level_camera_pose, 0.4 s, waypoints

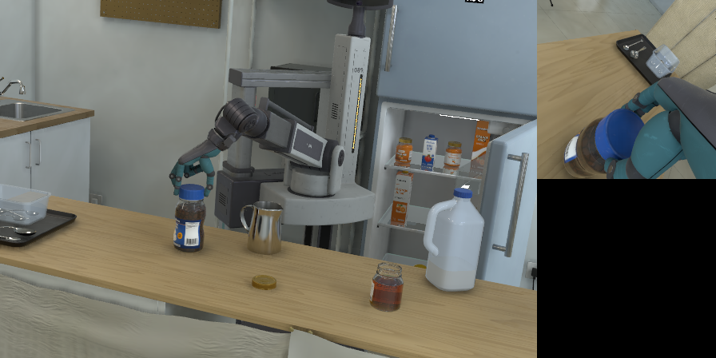R -155 512 1782, 2 100 -3, -100 2 4, 58, tips 14 12 122, 25 87 123, 7 85 123, -8 29 64, -17 31 57. Camera 670, 2 25 97, 100 -8 0
R461628696502600497400502504058t500500500i500500500m500500500r500500500l500500500

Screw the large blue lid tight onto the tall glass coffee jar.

R461628696503600500400503505061t500498500i500501500m500501500r500501500
